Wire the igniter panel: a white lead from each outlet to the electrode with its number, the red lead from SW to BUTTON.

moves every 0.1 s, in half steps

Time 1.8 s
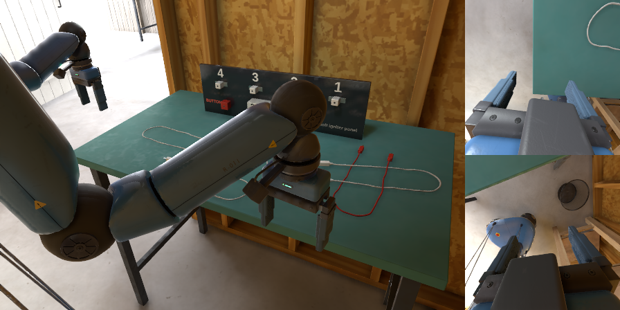C532 R515605357500600500580500440094e442569332 L371605515500600500580500440094e350557438

hold
B501499502
B505498507
B511496514
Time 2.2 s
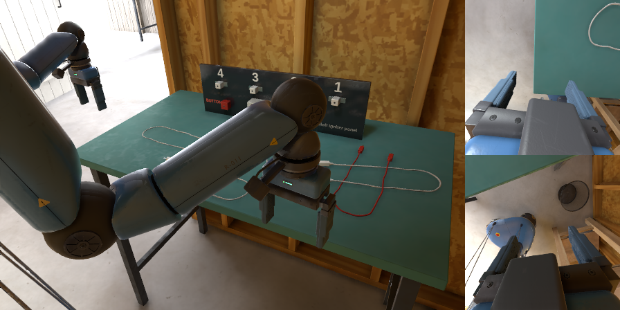C532 R516604360500600500581500441094e443569333 L370604515500600500581500441094e350557438

B517493521
B521491527
B525489532
B529488536
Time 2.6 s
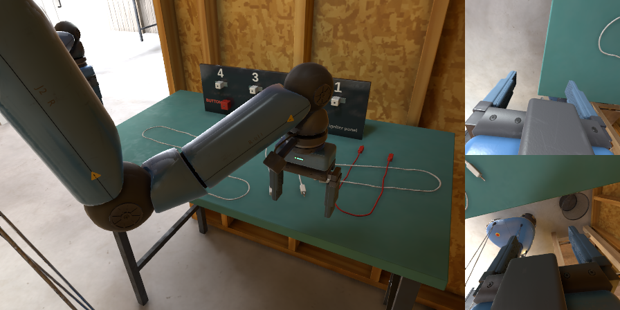C532 R523605378500600500585500448094e452569344 L364605520500600500585500448094e351557442

B531487540
B533487543
B534487545
B535487545
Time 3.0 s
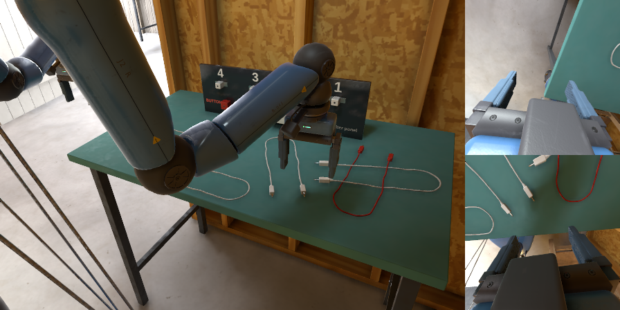C532 R530605407500600500592500460094e464569363 L354605527500600500592500460094e351557447

B534487544
B532487542
B530488540
B527489535
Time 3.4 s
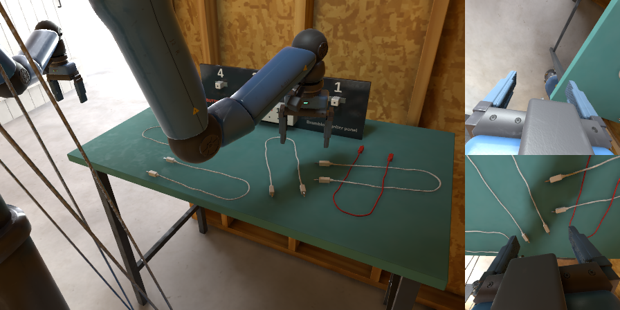C532 R534605436500600500596500472094e474569384 L343605532500600500596500472094e351557452

B524490531
B519492525
B514494519
B509496512
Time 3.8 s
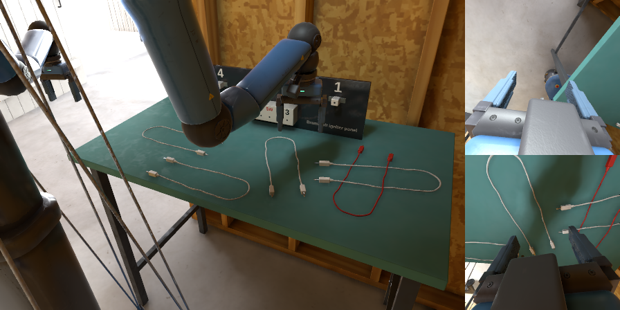C532 R534605451500600500598500478094e478569398 L338605534500600500598500478094e350557455

B505498506
hold
hold
hold
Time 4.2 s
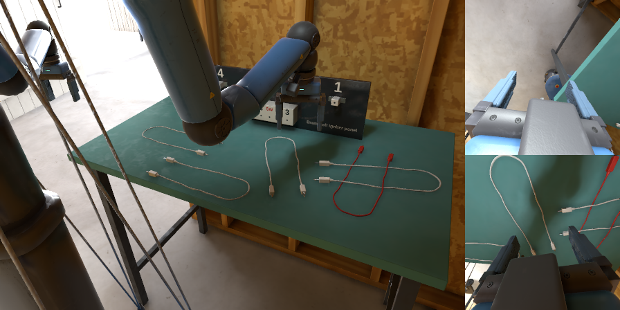C532 R533605453500600500598500479094e479569399 L337605534500600500598500479094e350557456

hold
hold
R507504500503488499460
R513508499506474499460
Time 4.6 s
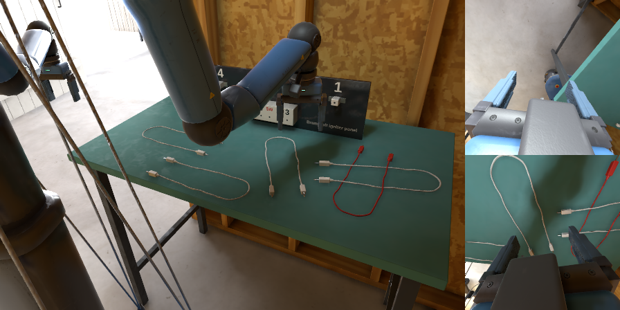C532 R535605453500600502599500486094e479569399 L337605534500600500598500479094e350557456

R521514497510456499460
R530518498514440500460
R534524496515428503460
R535526497517422504462
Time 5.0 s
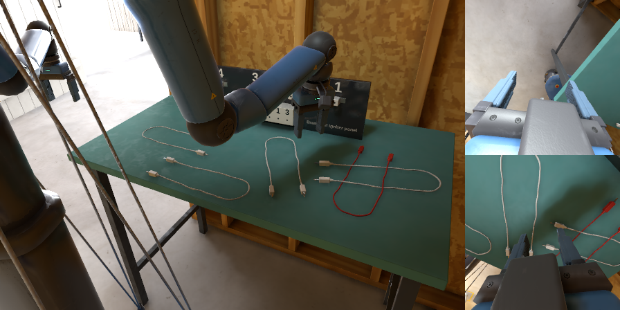C532 R541610452495599511594501533051e481569398 L336605534500600500598500479094e350557456

R535528497517420507500
R537528495515420510500
R533530493514422512500
R532532492511424512500
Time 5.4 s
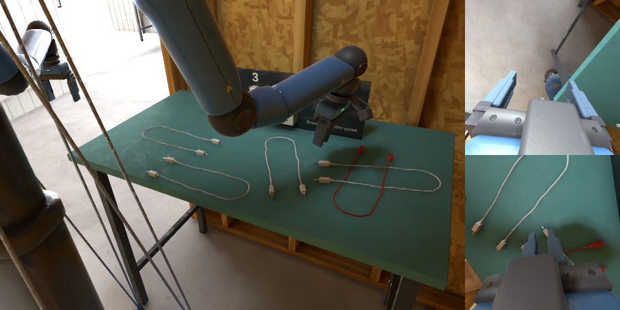C532 R549617451479597515559501581021e491566401 L337605534500600500598500479094e350557456

R528532490509432511500
R524530492507444512500
R515528496503462507500
R508522498501478503500
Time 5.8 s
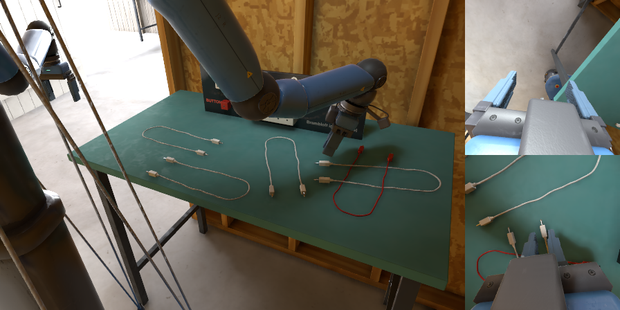C532 R553624450467594508526501597021e502560406 L337605534500600500598500479094e350557456

R502512497502490501500
hold
R498500499
hold
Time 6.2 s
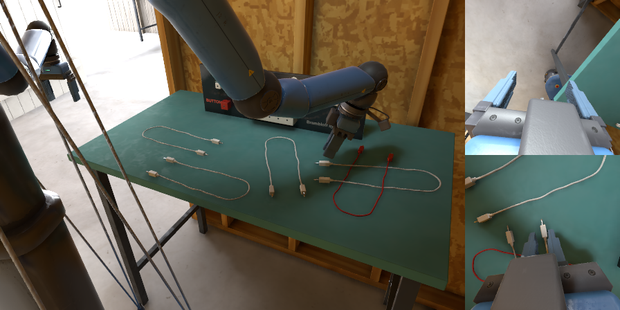C532 R553624450466594508523500597021e503560407 L337605534500600500598500479094e350557456

R500502500
R499512502
R498522503498498499500
R498528503
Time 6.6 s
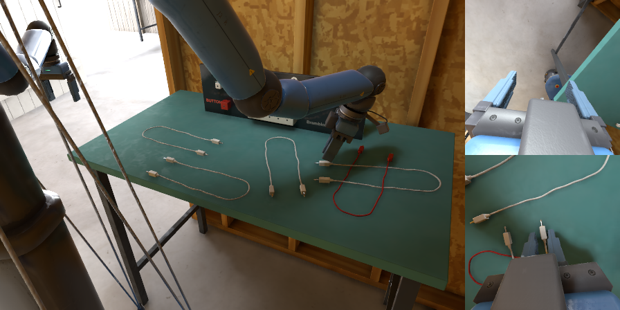C532 R553627450467594508523500597021e504559407 L337605534500600500598500479094e350557456

R499530502
R500524500
R500514500
R500506500
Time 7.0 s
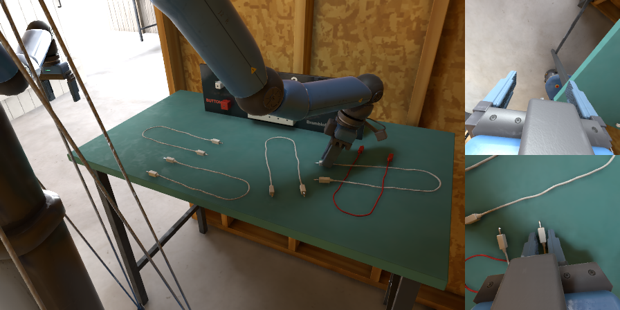C532 R553633451467594507523500597021e505559408 L337605534500600500598500479094e350557456

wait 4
R500500500500500500478
hold
hold
hold
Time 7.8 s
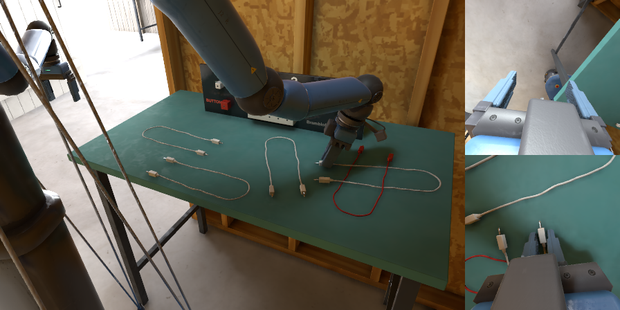C532 R553633451467594507523500597013e505559408 L337605534500600500598500479094e350557456

hold
hold
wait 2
R496482502502504501500
R492464509502514501500
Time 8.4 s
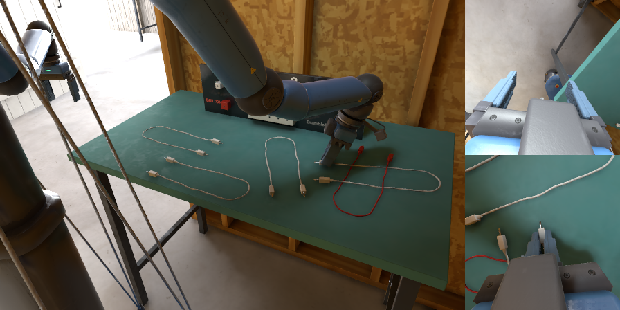C532 R553631451467594508524500597010e504559408 L337605534500600500598500479094e350557456

R479454524500536500500
R465450539499558502500
R458458549501574503500
R454470556502582501500
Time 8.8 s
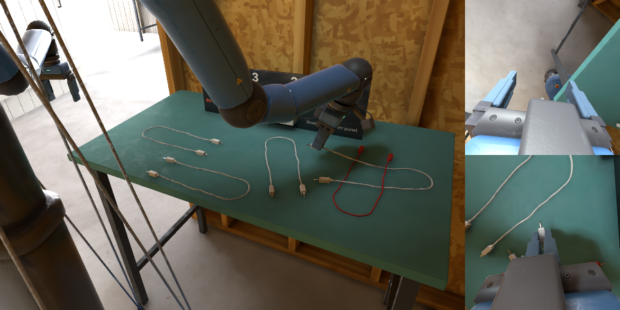C532 R546621459472594520560500580010e495564404 L337605534500600500598500479094e350557456

R454480556502586501500
R455484554502586501500
R456488555502584501500
R458492556502584501500
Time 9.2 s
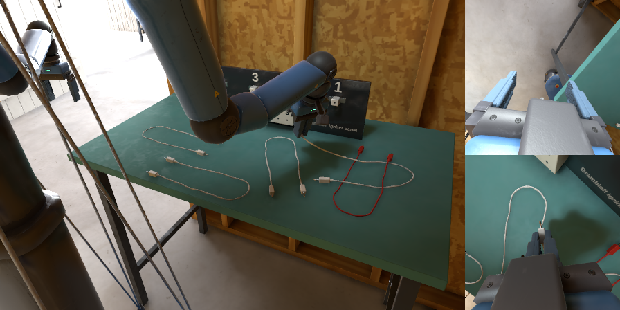C532 R537618469488594532594500535010e481569399 L337605534500600500598500479094e350557456

R461498556502586501500
R464504558503584499500
R475512560503574499500
R485520559502562501500
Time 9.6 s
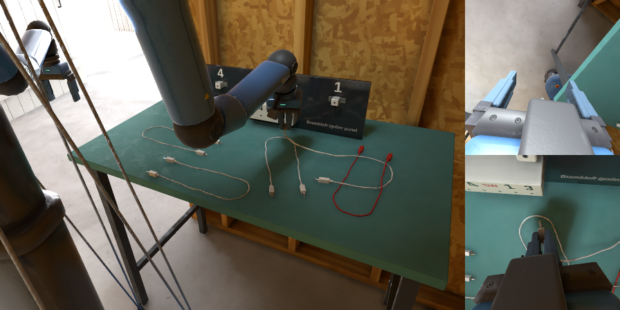C532 R528619484512593534594499467010e474570399 L336605534500600500598500479094e350557456

R496522545502538501500
R505522529502518501500
R506512513
R501502503
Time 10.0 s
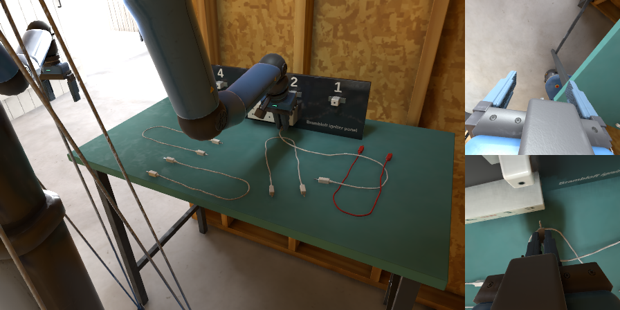C532 R528623491518593531587500450010e476569404 L337605534500600500598500479094e350557456

hold
hold
hold
hold
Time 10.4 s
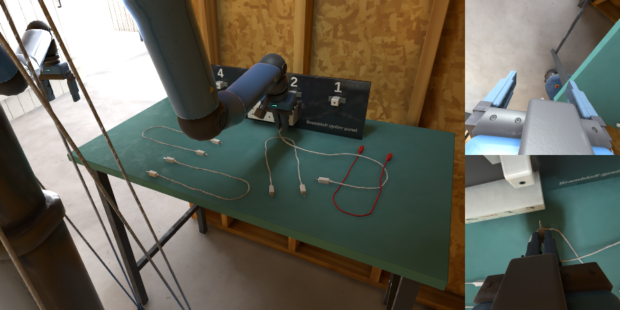C532 R528623491518593532587500450010e476569404 L336605534500600500598500479094e350557456

R493500507
R483500515501500498500
R473500523
R470500528
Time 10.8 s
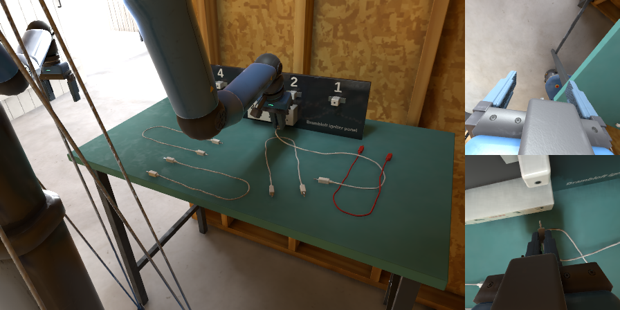C532 R524623494519593532587500450010e475568405 L337605534500600500598500479094e350557456

R478500526
R487500520
R496500514
R502500511
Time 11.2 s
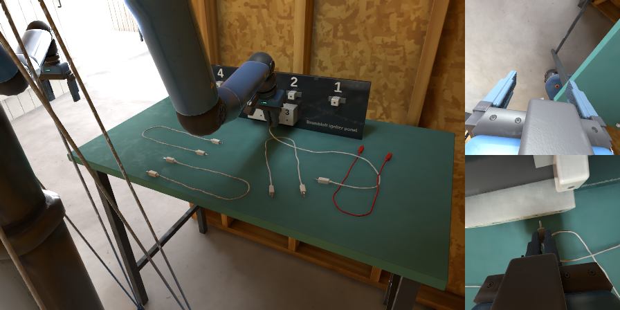C532 R521623499519593532587500450010e475568408 L337605534500600500598500479094e350557456

R506500509
R506498509
R507498512
R507500514
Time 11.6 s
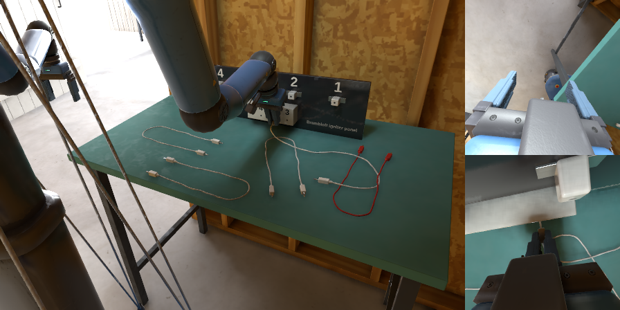C532 R522623500518593532587500450010e476567410 L337605534500600500598500479094e350557456

R510500514
hold
R504502508
hold
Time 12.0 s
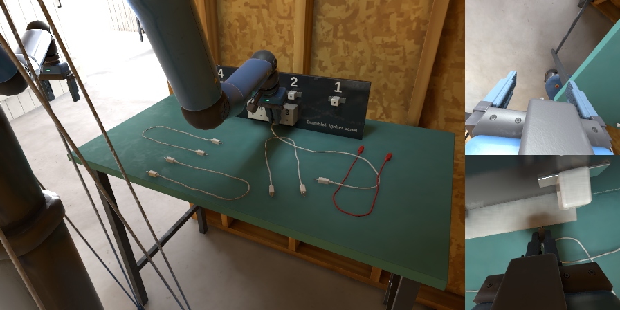C532 R523623502518593532587500450010e477566411 L336605534500600500598500479094e350557456

hold
R506502509
R512502518503500499500
R515502524504500498500
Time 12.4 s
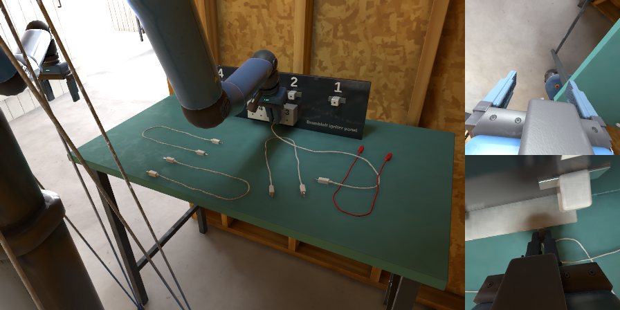C532 R523623503518593532587500450010e478566413 L336605534500600500598500479094e350557456

R517502525
R515502524
hold
R510502514
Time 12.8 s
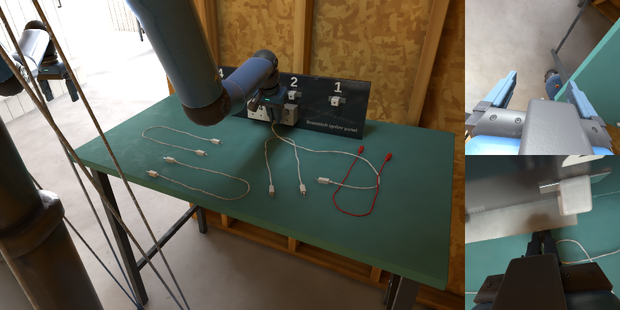C532 R524623503518593532587500450010e478565414 L336604533500600500598500479094e350557456

R506502506501500498500
R502500501500500500500
R499500497500500500500
hold
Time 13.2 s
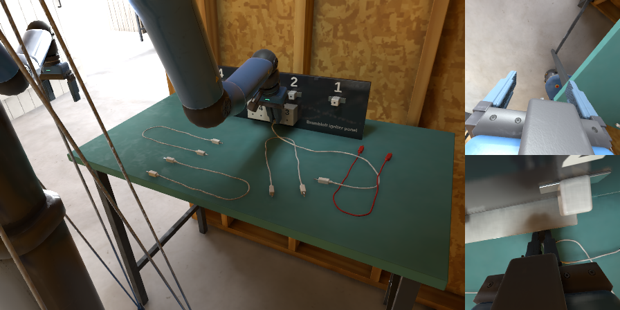C532 R524623503518593532587500450010e478566413 L337605534500600500598500479094e350557456

hold
R498500499500500500511
hold
hold
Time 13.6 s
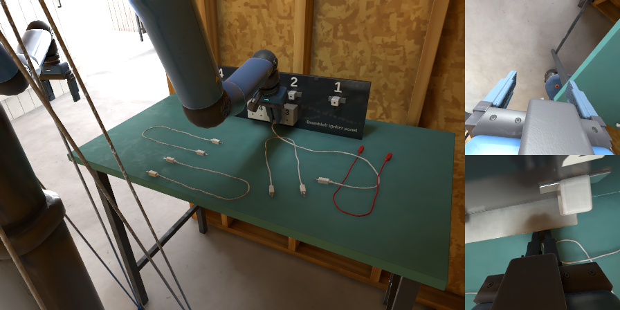C532 R524623503519593532587500450010e478566413 L337605534500600500598500479094e350557456

R499500497
hold
hold
hold
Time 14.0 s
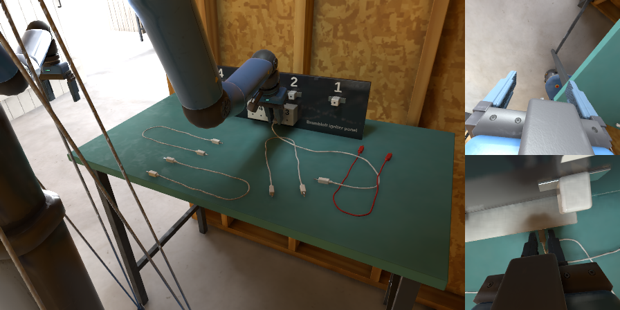C532 R523623503518593532587500450021e478566412 L337605534500600500598500479094e350557456

hold
R497484493500498500500
R498468482500494500500
R503456452500478500500
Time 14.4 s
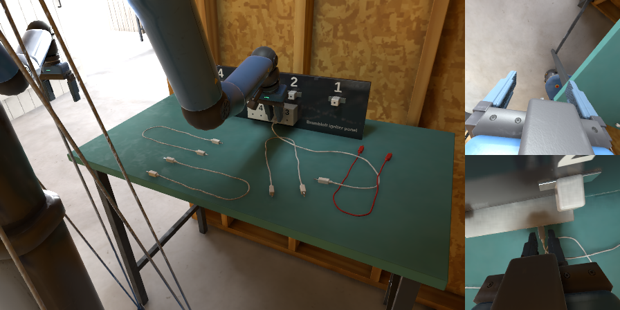C532 R523620501518593532588500452021e477567411 L337605534500600500598500479094e350557456

R512456424499460502500
R525472401499442502500
R534492388498428499500
R538504381498424499500
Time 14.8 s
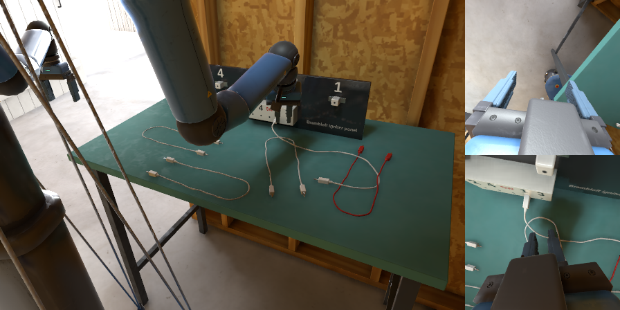C532 R528613481503593536600500491021e476569399 L336605534500600500598500479094e350557456

R541510383497422501500
R541512383497420501500
R544512383498420499500
R545514381498420499500
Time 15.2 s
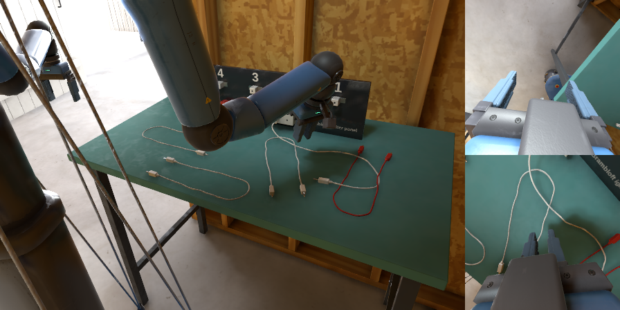C532 R538615455483594531587499549021e480569395 L337605534500600500598500479094e350557456

R545516381497422501500
R541522398497432501500
R534528417498444499500
R521532447498464499500
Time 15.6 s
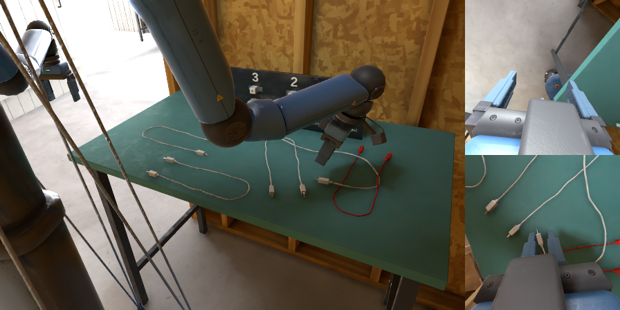C532 R546620433470594519552499586021e489567395 L337605534500600500598500479094e350557456

R510528473498484499500
R504516491
R501504498498498499500
hold
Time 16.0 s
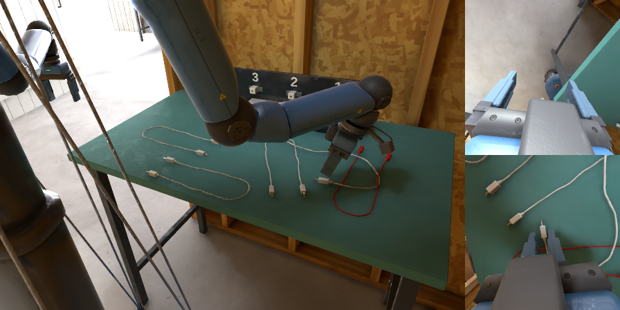C532 R548624430469594516545500589021e490567394 L337605534500600500598500479094e350557456

hold
R500512500500502500500
R500526500
R500532500500502500500
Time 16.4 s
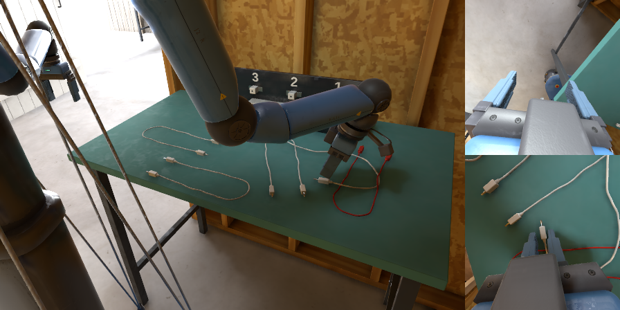C532 R548627430469594516545500589021e490567394 L337605534500600500598500479094e350557456

R499532502
R499524502
R500516500
hold
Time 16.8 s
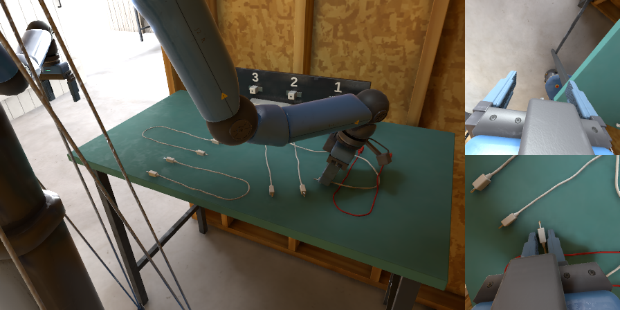C532 R548632430469594516546500589021e491567395 L337605534500600500598500479094e350557456

hold
hold
hold
R500500500500500500478
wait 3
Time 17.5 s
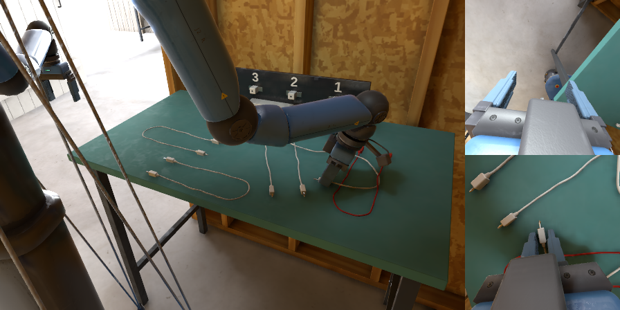C532 R548633430469594516546500589021e491567395 L337605534500600500598500479094e350557456

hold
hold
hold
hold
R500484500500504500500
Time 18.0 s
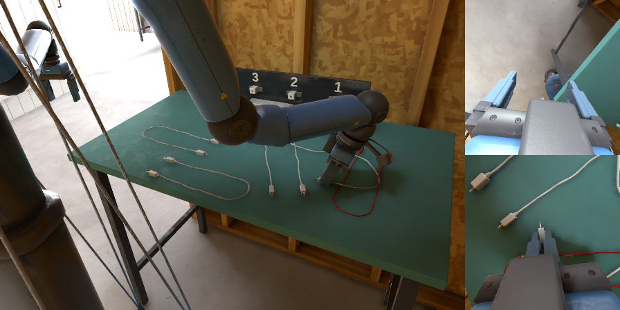C532 R548632430469594516546500589010e491567395 L337605534500600500598500479094e350557456

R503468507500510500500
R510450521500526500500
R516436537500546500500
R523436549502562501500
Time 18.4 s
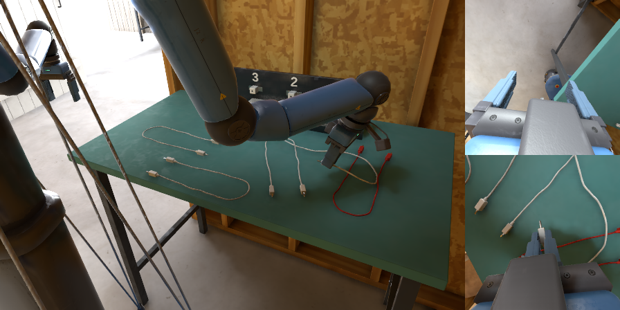C532 R550622435474594521563500577011e490567395 L337605534500600500598500479094e350557456

R526446555503572502500
R528454559502576501500
R529462558502576501500
R531466559502578501500
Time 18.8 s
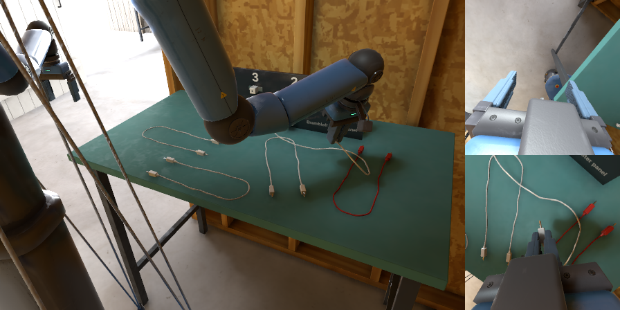C532 R557611449491594534597500525010e490567396 L337605534500600500598500479094e350557456

R533468558503578499500
R534468561503576499500
R536470562503574499500
R536476562503564499500
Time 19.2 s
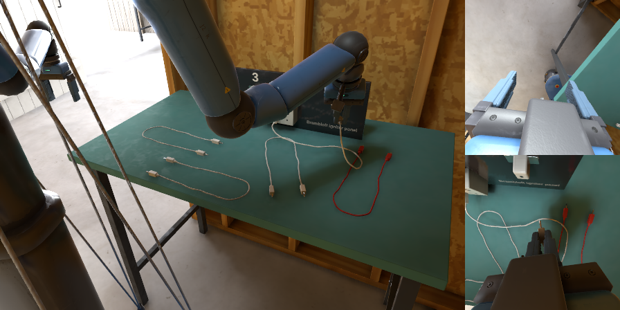C532 R564605463512593535595500469010e490566400 L337605534500600500598500479094e350557456

R535482556503550499500
R526490544502532501500
R517498528500516500500
R508500513
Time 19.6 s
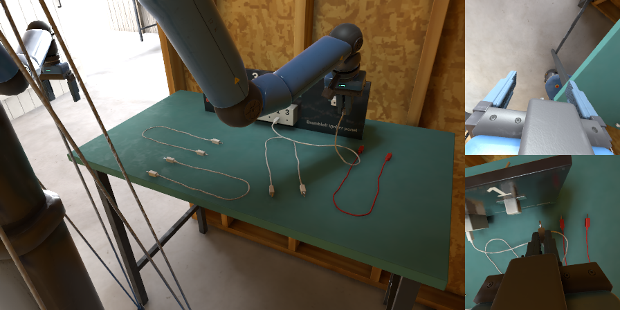C532 R569603471519593532587500450010e494564407 L337605534500600500598500479094e350557456

hold
hold
hold
hold
hold
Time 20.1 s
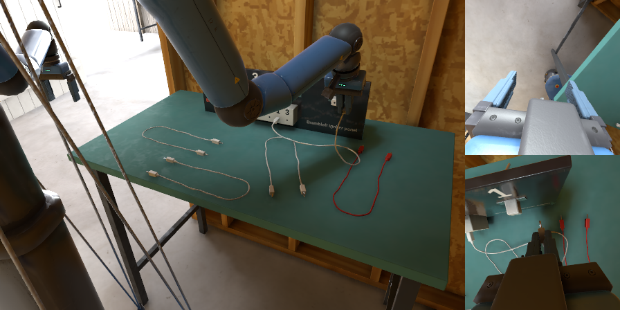C532 R569603471519593532587500450010e494563407 L337605534500600500598500479094e350557456

R499500497
hold
hold
hold
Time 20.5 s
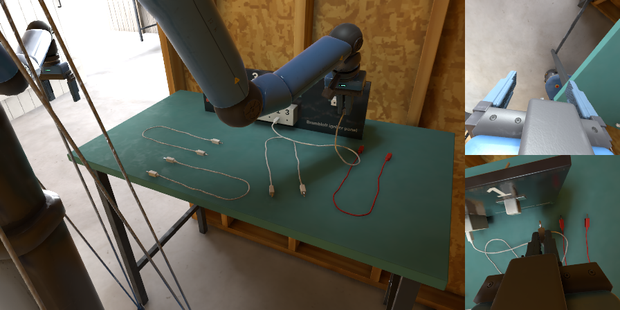C532 R569603471519593532587500450010e494564407 L337605534500600500598500479094e350557456

R490500508
R479500517503500499500
R470500523
R467500528
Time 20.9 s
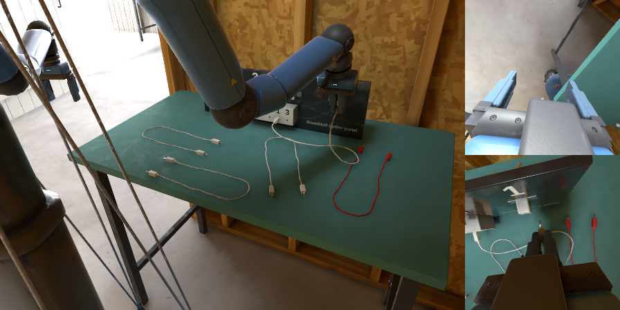C532 R564603475519592533587500450010e492564407 L337605534500600500598500479094e350557456

R473500526
R483500522
R494500516
R503500509
